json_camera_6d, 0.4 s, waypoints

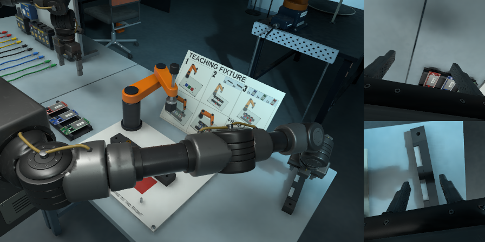R 409 172 999, 17 43 89, 85 39 -35, 58. L -467 -225 1235, -10 78 62, 79 44 -42, 110. Base. Camera 758, 10 -78 -62
{"right": {"position": [0.409, 0.172, 0.999], "rotation": [0.496, -0.815, 0.299, 0.852, 0.390, -0.349], "gripper": 0.058}, "left": {"position": [-0.467, -0.225, 1.235], "rotation": [0.599, -0.450, 0.662, 0.795, 0.436, -0.422], "gripper": 0.110}, "base": [0.000, 0.000, 0.000]}

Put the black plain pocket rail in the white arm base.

{"right": {"position": [0.406, 0.204, 1.021], "rotation": [0.501, -0.813, 0.296, 0.848, 0.394, -0.355], "gripper": 0.058}, "left": {"position": [-0.467, -0.225, 1.235], "rotation": [0.599, -0.450, 0.662, 0.795, 0.436, -0.422], "gripper": 0.110}, "base": [0.000, 0.000, 0.000]}
